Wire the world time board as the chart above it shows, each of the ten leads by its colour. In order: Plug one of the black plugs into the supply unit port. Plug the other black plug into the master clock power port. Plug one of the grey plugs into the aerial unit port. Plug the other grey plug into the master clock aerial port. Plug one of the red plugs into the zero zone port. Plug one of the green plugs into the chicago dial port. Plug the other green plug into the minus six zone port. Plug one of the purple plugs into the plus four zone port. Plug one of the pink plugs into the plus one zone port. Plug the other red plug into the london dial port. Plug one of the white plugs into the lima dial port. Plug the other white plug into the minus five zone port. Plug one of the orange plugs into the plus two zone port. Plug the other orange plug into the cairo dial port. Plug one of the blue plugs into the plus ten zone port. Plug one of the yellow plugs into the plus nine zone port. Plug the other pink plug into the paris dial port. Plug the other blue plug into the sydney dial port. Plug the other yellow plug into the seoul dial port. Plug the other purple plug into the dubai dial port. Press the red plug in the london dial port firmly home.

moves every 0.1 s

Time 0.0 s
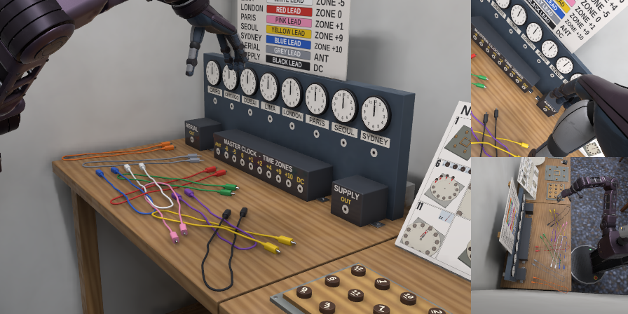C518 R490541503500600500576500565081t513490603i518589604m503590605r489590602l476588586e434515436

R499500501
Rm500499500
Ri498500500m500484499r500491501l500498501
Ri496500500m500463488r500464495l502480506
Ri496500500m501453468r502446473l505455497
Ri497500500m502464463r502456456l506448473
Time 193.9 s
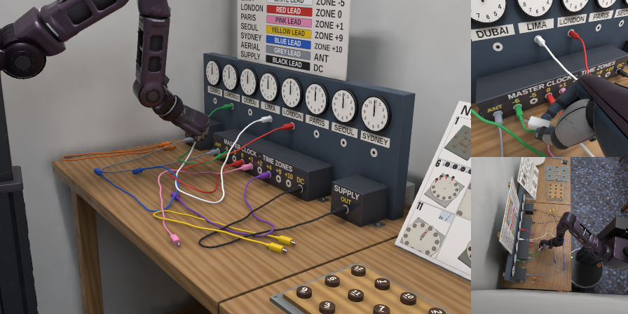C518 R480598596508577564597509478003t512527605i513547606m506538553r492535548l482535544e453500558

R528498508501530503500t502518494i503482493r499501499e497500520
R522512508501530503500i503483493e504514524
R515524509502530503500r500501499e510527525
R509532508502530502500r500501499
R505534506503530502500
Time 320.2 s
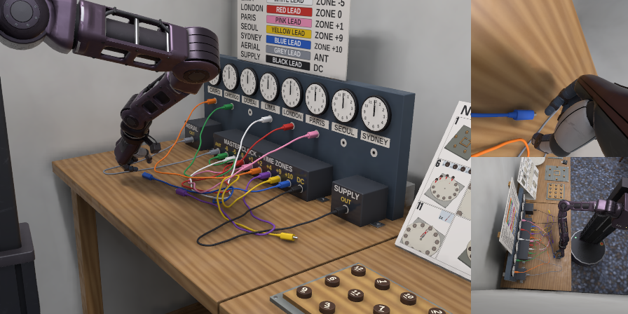C518 R441615586535564568410543507016t513519604i513560606m505536562r492534556l482533549e481540513

R471499503492548546500
R480497503492548546500e489543473
R488495502492548546500e488539471
R497494501492547545500e487535470
R505494500492545543500e485533469
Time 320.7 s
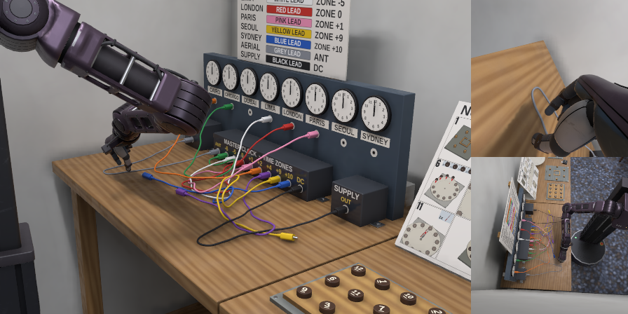C518 R431615586515593534432485572016t513519604i513560606m505536562r492534556l482533549e476561500

R512495498492543540500e484529469
R517496496493541538500e483526469
R521498494494538535500e483522471
R524499493495536531500e484518472
R525500491496533528500e485515475
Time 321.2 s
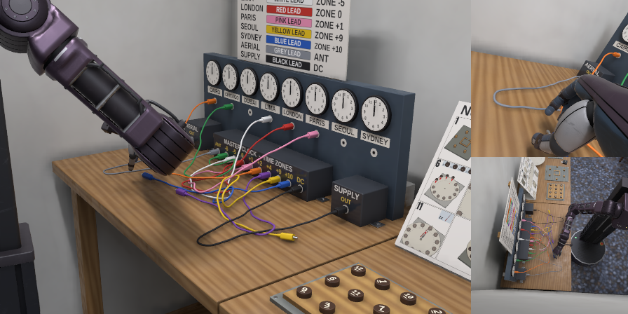C518 R440613583467590528522479595016t513519604i513560606m505536562r492534556l482533549e468573484

R524501490497529524500e486512478
R522502490498524519500e487510481
R519502491499520515500e489508485
R514502492499515512500e492505488
R509501494499510508500e495503492
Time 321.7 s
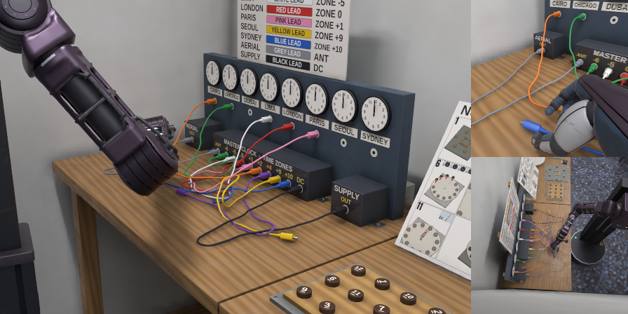C518 R450613579452577542563497578016t513519604i513560606m505536562r492534556l482533549e462578475

R505500497500506504500e497502496
hold
hold
R494505508499499500500t500501501i500497500
R489511516499498500500t500503500i500495499
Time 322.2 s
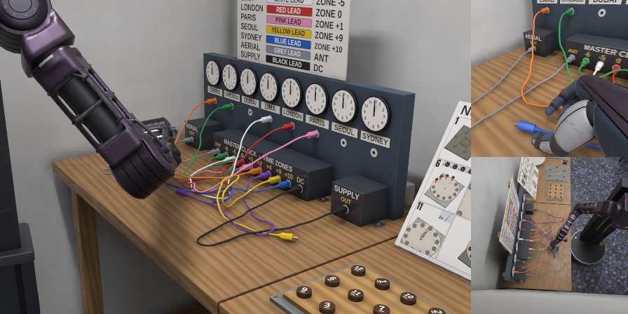C518 R452613578451575544567500574016t513519604i513560606m505536562r492534556l482533549e461579475

R489515518500497500500t501511498i501487497m500501499r500500498l500500499
R492516513500497500500t500505499i500495499m500501500r500500499l500500501
R495515507t500499501i500503501m500500501r500500501
R497513502t499495501r500500501
Rm500500501
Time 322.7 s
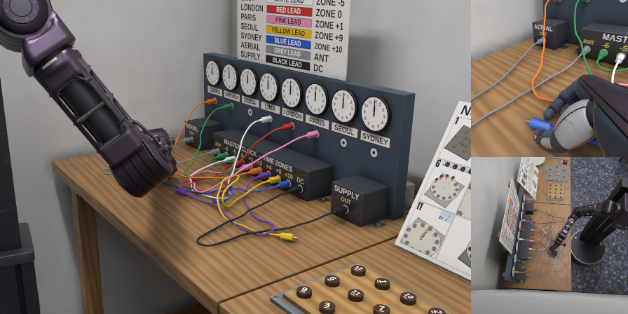C518 R448622585449575541564501577010t513523604i513556605m505536562r492534556l482533550e459581481

R499502500
hold
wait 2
Rt500505500i500495500
R498501501
Ri500494500
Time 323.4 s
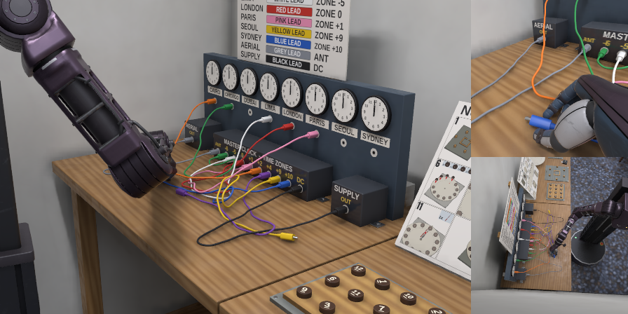C518 R447622585449575542564501577007t513525604i513553606m505537563r492534556l482533550e458581482

Rt499504500i500494500
Rt499504500i500494500
R498501500t499500500
Rt500505498i501493497m500500499r500500499l500500499
Rt501510496i502488495m500500497r500500497l500500498
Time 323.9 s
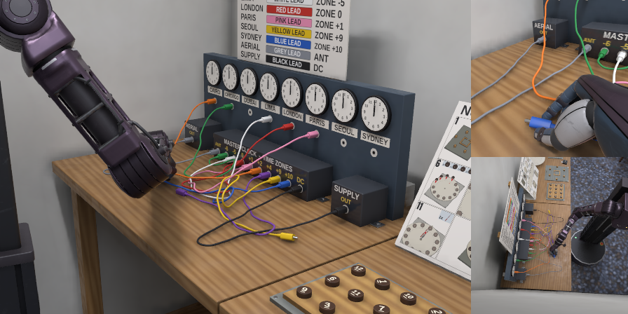C518 R447622585449575542564500577004t513526604i513549606m505537562r492534555l482533550e458581482

Rt501514495i502486494
R499501500t500507498i501494498m500500499r500500499
Rt500499501i500501501m500500502r500500502l500500501
R500502500t500497501i500503501m500500502r500500502
Rt499495500i499505500
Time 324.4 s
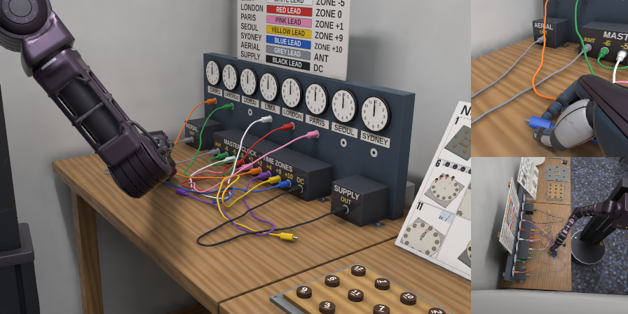C518 R447622585449575542564500577005t514525605i513549606m505537562r492534555l482533549e458581482

Rt499495500i499506500l500500501
hold
Rt499496500i499506501
Ri499506501
Rt498497500i498506501
Rt499504500i500497500
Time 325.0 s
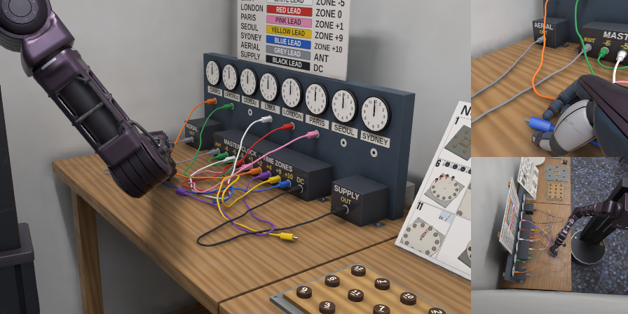C518 R447622585449575542564500577011t513521604i513552605m505537562r492534555l482533550e458581482

hold
Rt499505500i500495500
Rt499505500i500494500
Rt499504500i500494500
R498503499t500501500i501496499
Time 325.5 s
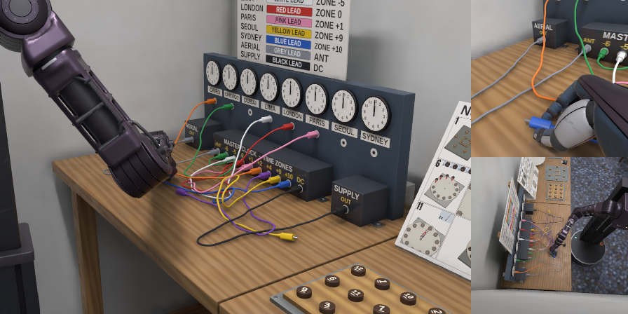C518 R448622585449575542564500577005t513525605i513549606m505537562r492534555l482533550e458581482

Rt500505498i501493497l501500499
Rt500510497i502488495m500500497r500500498l501500498
Rt500513496i502485494
Ri502487495r500500497l500500498
Rt500513496i502486495m500500497l500500498
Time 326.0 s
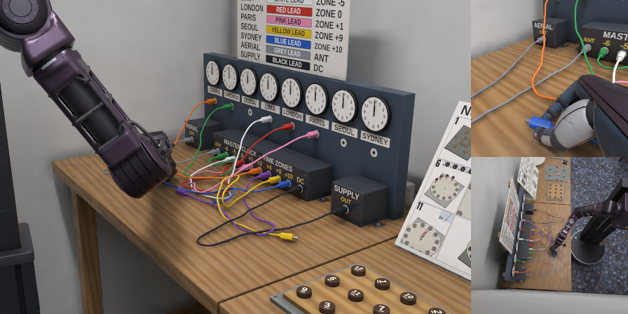C518 R447622585449575542564500577003t514526604i513547605m505537559r492534553l482533548e458581482

Rr500500498
Rm500500497r500500498l501500498
hold
Rm500500498r500500498l500500498
hold
R494499503t501515495i503486494m500500498r500501498l500500498
R485494509m500500498l500501498
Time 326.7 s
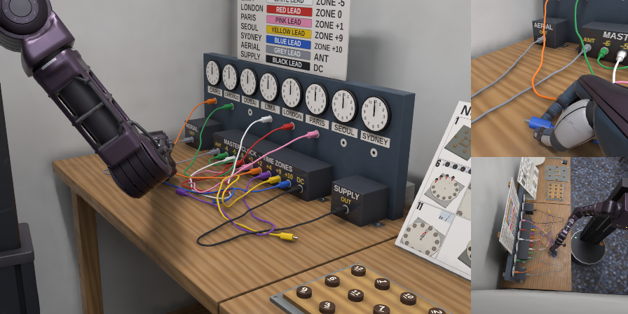C518 R447622585449575542564500577003t513526604i513547606m505537555r492533550l482533545e458581482

R477490516
R473491518t500510497i500490496m500501498r500501499
R471494519t501506499i499493498m500501499l500501500
R471495519m500500501r500501499
R471495519r499501500l500500501
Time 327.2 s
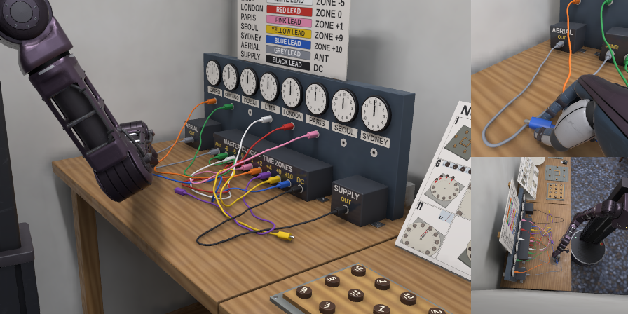C518 R434619594449575542564501577004t513526604i514548606m506538553r492535548l482535543e449587490

R471495519t501507498
R472496518
R474496516
R480497512
hold
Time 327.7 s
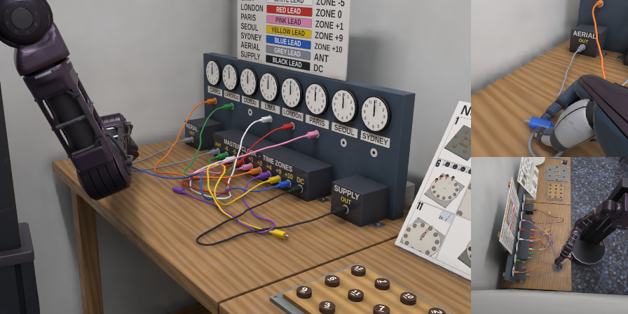C518 R421617603449575542564501577004t513526604i514548606m506537554r491536548l482535544e438590499

R497499501
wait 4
R499500499
hold
R500500499
hold
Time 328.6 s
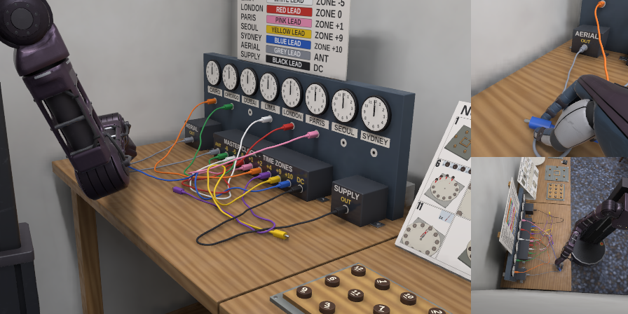C518 R421617603449575542564501577004t513526604i514548606m506537554r491536548l482535544e438590500

hold
hold
R489501497500497499500
R478501495500495499500e499500499
R472501494500493500500e498501499
R473501494500493500500e497501500
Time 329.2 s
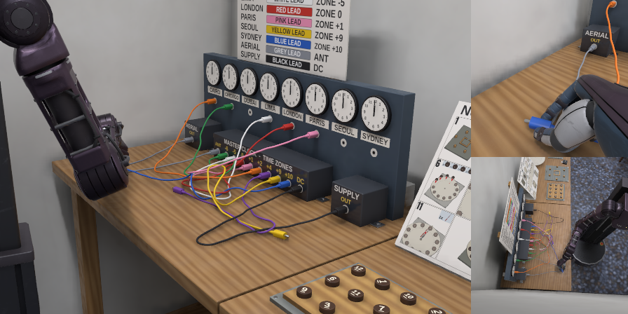C518 R414617601447576538559500581004t513526604i514548606m505537554r491536548l482535544e437590499

R475502494500493500500
R478501495500494500500
R486500497
hold
hold
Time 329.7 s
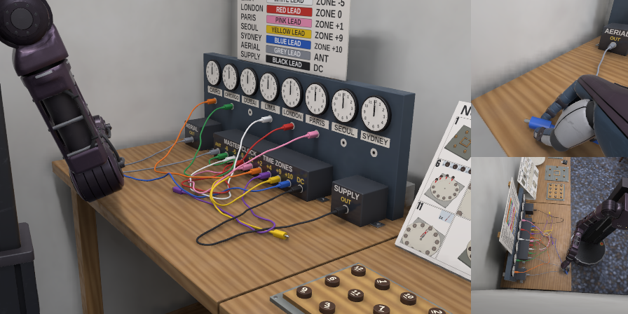C518 R405618599445576534553500585004t513526604i514548606m505537554r491536548l482535544e435591499

R499500499
hold
R501494494
R504485485
R511479473498500501500
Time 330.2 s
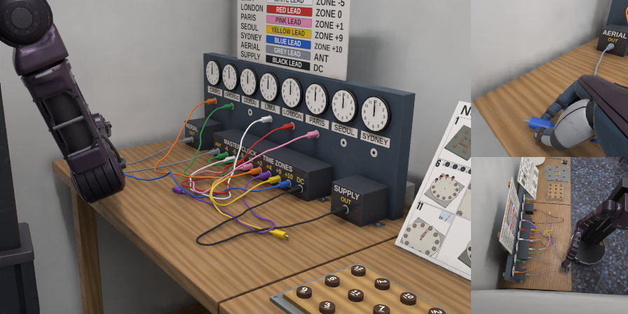C518 R405616598444576534553500585004t513526604i514548606m505537554r491536548l482535544e437591497

R519478462495500505500t502508498i501492497
R525481456493499507500t502509497i501490496
R529485453492499509500t502511497i502488495m500500499l500500499
R531489452492500510500t501513496i502487495r500501499
R532490450491500510500t501514495i502486494
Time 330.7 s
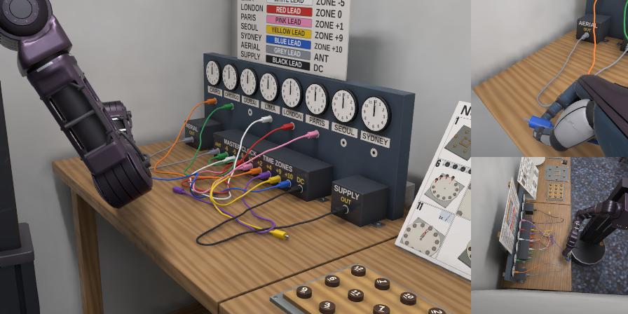C518 R417607577437573527552514584003t514526604i513547606m506537554r491536548l481535544e452585479

R531491451491500510500t501516495i503485494
R531491451491499510500
R532492450491499510500t501515495
R531492451492500510500i501484493
R530492454492500510500e510467459
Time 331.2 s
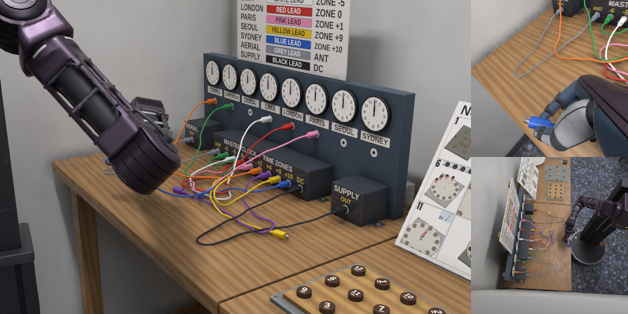C518 R433602551425564516547536581002t514527604i516547606m506537553r491536547l481535543e465568456

R528492458493500509500e494483465
R520495469494500507500e486497476
R508498485e490502489
R501500497
Rt501510497i502489496m500501499
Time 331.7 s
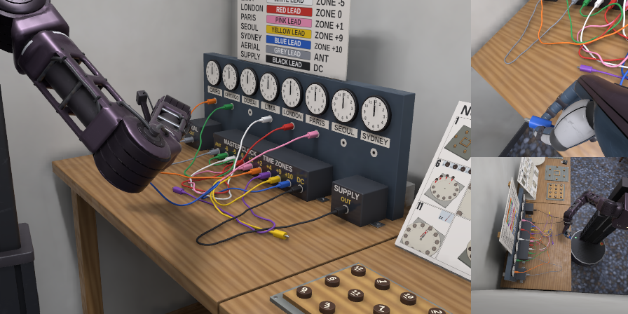C518 R443599536418556511543548577003t514527604i513547606m506537553r491536547l481535543e462564445

Rt501506498i501493497
Rm500500501
Rr500499501l501500501
hold
R498500501
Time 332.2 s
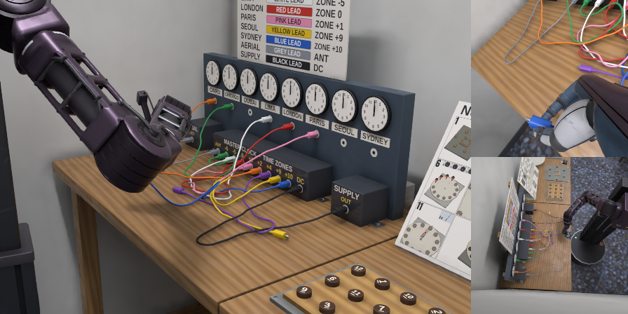C518 R443599536418556511543548577004t515526604i513548605m506538554r491536548l482535544e462564445

hold
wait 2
Rt499506499 B501500497
B504500490
B507501479
B511502467
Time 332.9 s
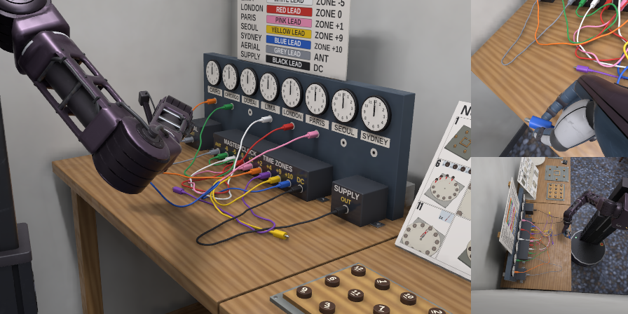C518 R445599535418556513545548575004t514526605i513548605m506538554r491536548l482535544e461564444

B515502457
B518502448
B520502440
Rt501508498i501493498 B523502433
B525502429
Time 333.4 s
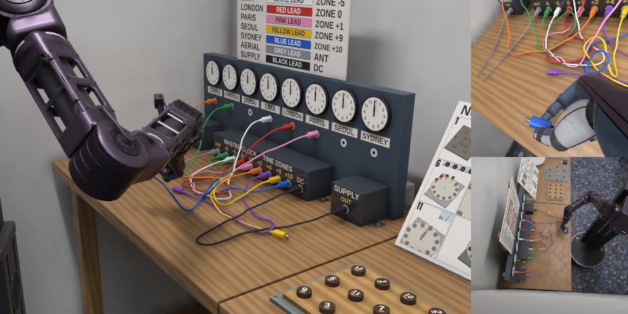C518 R455599531422556528558548566004t513526605i513548605m506538554r491536548l482535544e454564437

B527502423
B527502421
B526501422
B526501423
B525502427
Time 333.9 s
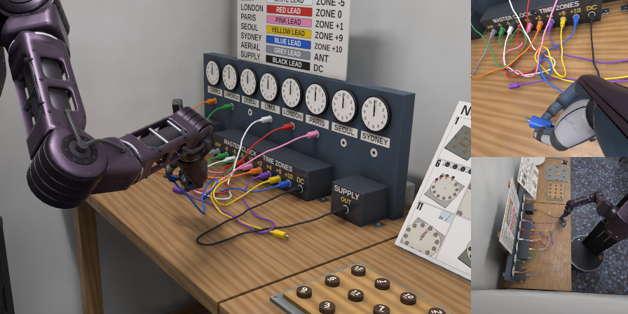C518 R471599518435556551576548544004t514526604i513548606m506538554r491536548l482535544e441564431

B524502431
B521502439
B518502447
B515502455
B512501465
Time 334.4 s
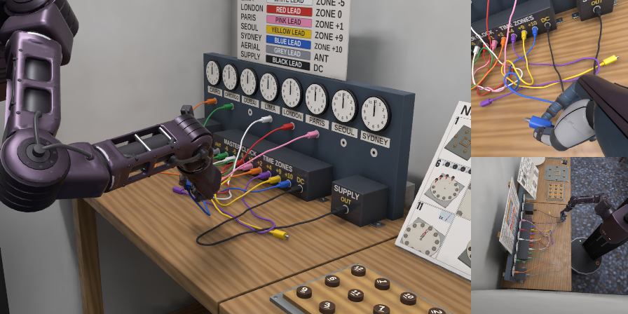C518 R479599507448556564584548526004t514527604i513548606m506538554r491536548l482535544e430564428

B508501476
B504501487
hold
hold
hold
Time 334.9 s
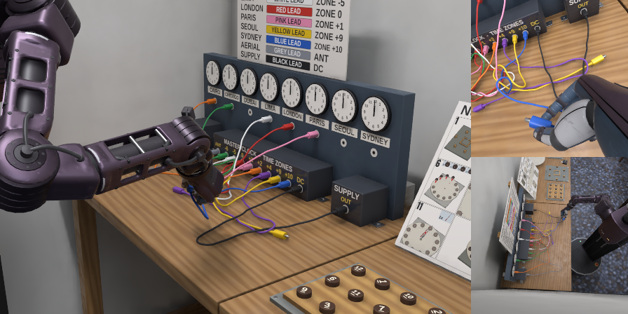C518 R480599504451556567585548523004t514527604i513548606m506538554r491536548l482535544e428564428

hold
R510496500499504500500
R522492497498509499500
R536489493497515499500
R545488492496518500500
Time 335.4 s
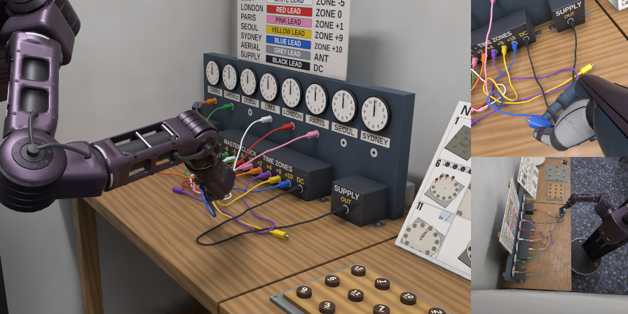C518 R488597503459558571587548512004t514527604i513548606m506538554r491535548l482535544e431564428

R551488495496520500500
R553489502496521500500t500508498i502490497
R553491509495522500500t500510497i502489496r500500499
R553492514495522500500t500511496i502487495m500500499l500500499
R552493517496522500500t501513496i502486495r500501499
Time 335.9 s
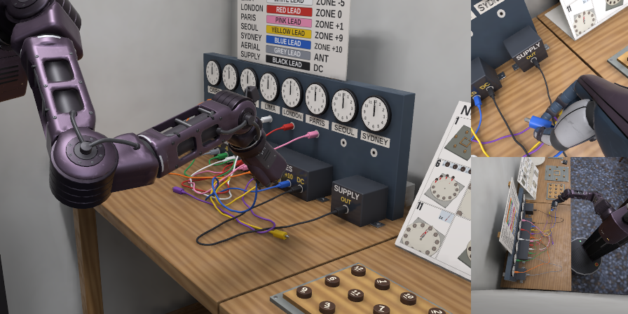C518 R513592504482562576585549480003t513527604i514548606m506538554r491535548l482535544e449566435

R552494518496522501500t501515495i503485494e546491522
R551494519496521501500e549483522
R552495520496521501500e551475524
R551496522496522501500i500484493l500501500e549476531
R549497524496522502500
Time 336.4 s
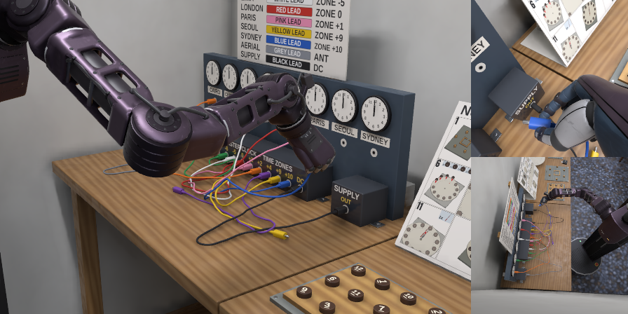C518 R544590514512567573568548445003t512527604i516547606m506538553r491536547l482535543e474557448

R544500527496520502500
R538503527497518502500t503515495i503485494
R530503523498513501500
R523502517499508500500
R512500510
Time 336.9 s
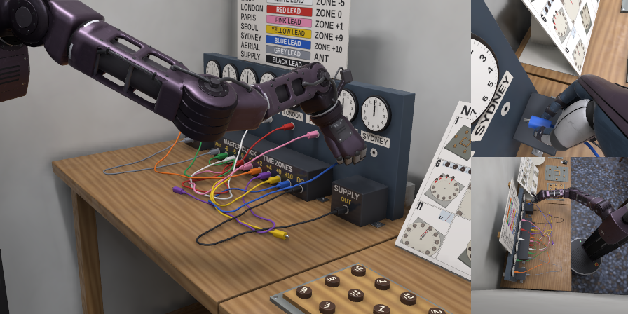C518 R562591525527571565550548427003t514527604i515547606m506538553r491536547l481535543e488551469

R503500504
Rt502513496i501487495r500500499
Rt502508498i500492497
Rt501506498i499493497
Rm500500501r500500501l501499501
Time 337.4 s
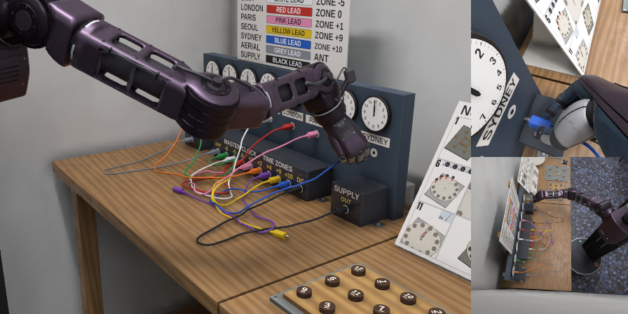C518 R565591526529571565549547427003t515527604i514548606m506538553r491536547l481536543e488552471

Ri501493498
R498499500t500507498r500499501
hold
hold
R499499500
hold
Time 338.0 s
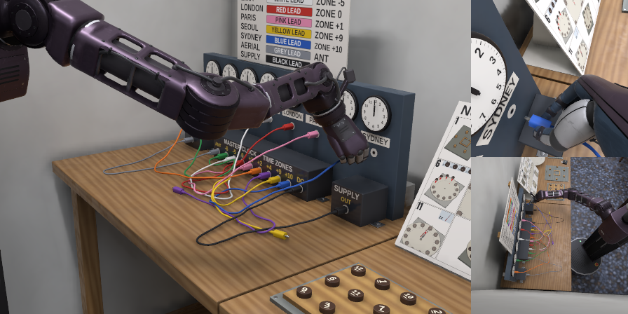C518 R564591526529571565549547427004t515527604i514548606m506538554r491535548l482534544e488552471

hold
R503500501499498500500
R506500502499497499500
R508500503500496499500t499506499m500500501r500500501
R507501504500496499500l500500501
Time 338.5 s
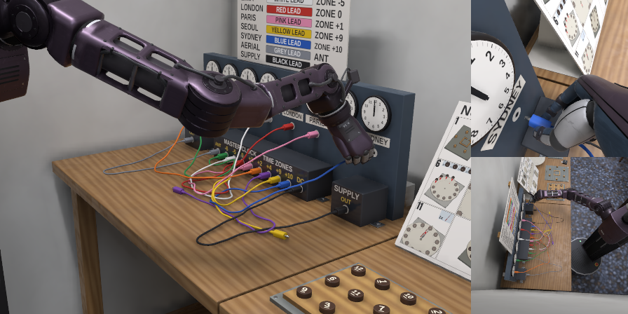C518 R567591527526571565552547429004t514526604i514548606m506538554r492535549l482534544e489551473

R506500504
R505499504
R504499504
R503499504
hold
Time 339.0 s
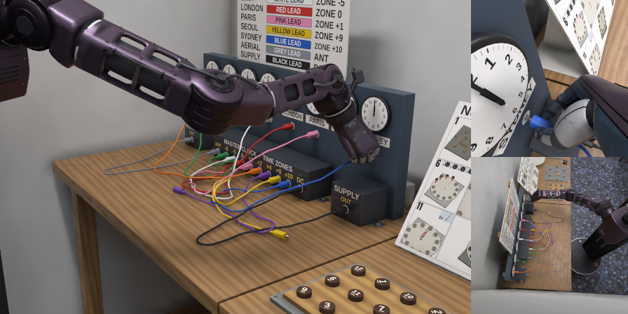C518 R570591529526571566553546429004t513526604i513548606m506538555r492535549l482534545e490551477

R500499501
Rt501508498i501491497
Rt502509497i502490496m500500499r500500499l500500499
Rt502511497i502489496r500501498
R500498501t502517494i503483493
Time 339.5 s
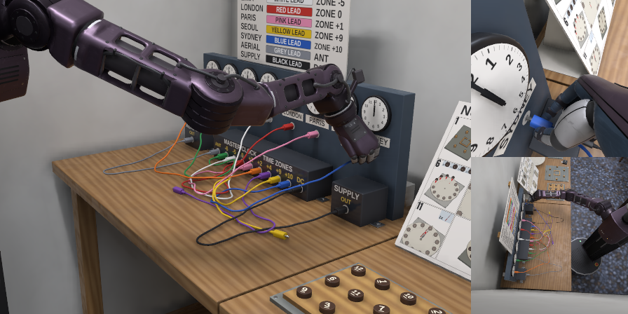C518 R570591529526571566553546429003t513527604i514548606m506538554r492536548l482534544e490551477

R500496500t503524490i504476488
R501495500i505476488m500500499
R501497502t503524490i505475487l500501499
R502498504
R503499504
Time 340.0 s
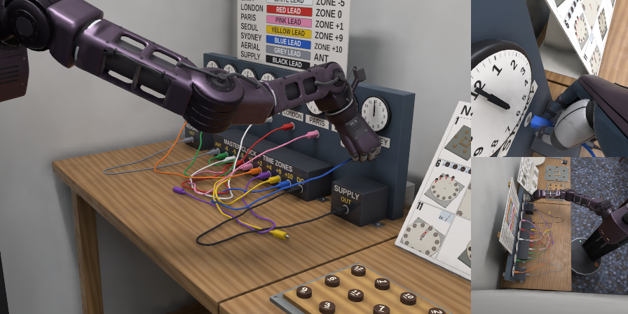C518 R570591529526571565553546429002t512528604i513548606m506538553r492536547l481535543e490551478

R503498504
hold
hold
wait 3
Rt506523490
R501499505
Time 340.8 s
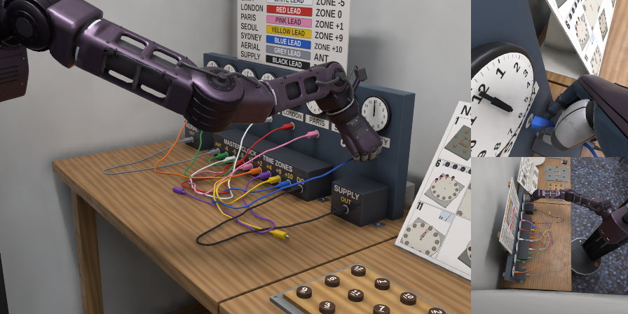C518 R571590529526571565553546429002t512528604i513548606m506538553r492536547l481535543e491551479

R502499506
R503498508
R504498509
hold
R503499508
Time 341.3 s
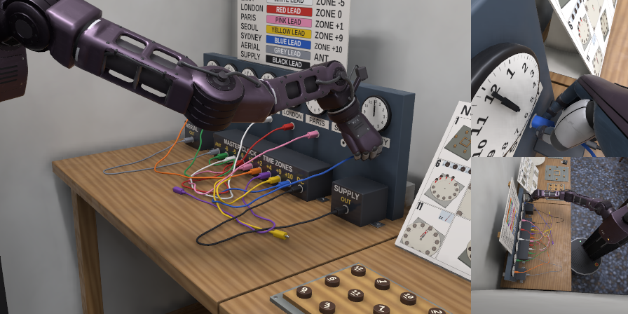C518 R572590530526571565553546429002t513529604i513548606m506538553r492536547l481535543e491551481

hold
hold
hold
hold
R499499502500500500500t503512496i503486495
R498499499499500500500t500499500i500499500
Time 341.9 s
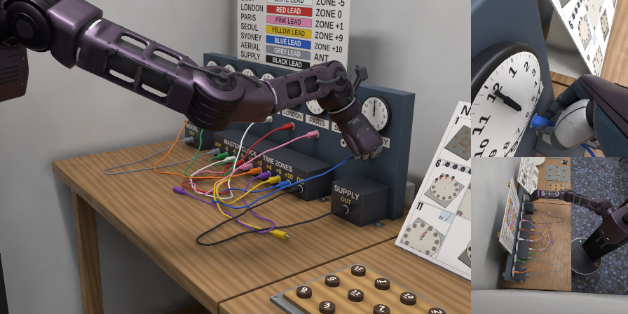C518 R572590530525572565553546429002t513529604i513548606m506538553r492536547l481535543e491550481

R498498499t500498500i500502500
R498496500t499496500i498504500
R492488500500499500500t499490500i499511499m500500502r500500501l500500501
R485479498t499492500i499511498m500499504r500498505l501498504e502489481
R478475491i500509498m500499503r500499503l500499503e502479467
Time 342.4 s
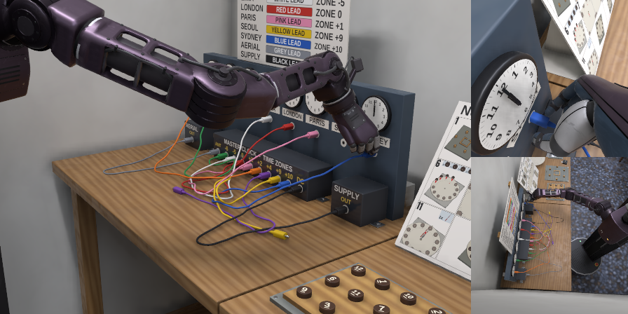C518 R568585530525572565553545429017t512519604i512560605m506537556r492535550l482534545e491548476

R475478486t500499500i500503499m500499506r500498505l501498504e501471461
R481487490i501499501r500499504l500500503e500477473
R491495497i500497501m500500505r500499504l500500501
Rr500500502l500500501
Rr500500501l500500501
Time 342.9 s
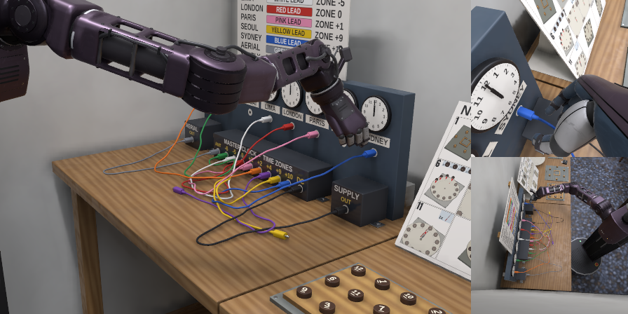C518 R562580526525572565553545429017t512519604i512560605m506536562r492534555l482534548e491540466

Ri500499500l501499502
B501502495
B503507482
R498499500 B507514464
B510521450
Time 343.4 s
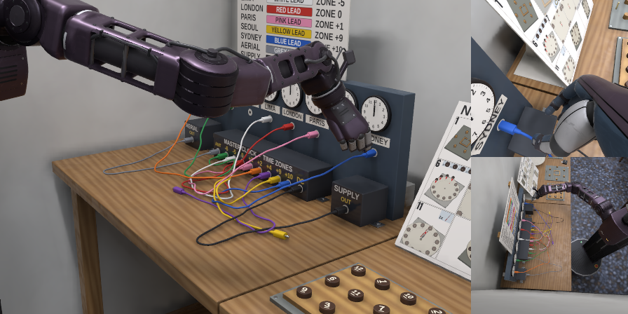C518 R562581515530572563548546425016t512519604i512560605m506536562r492534555l482533550e488540462

B512524442
B512524441
B511521447
B509516459
B505509478
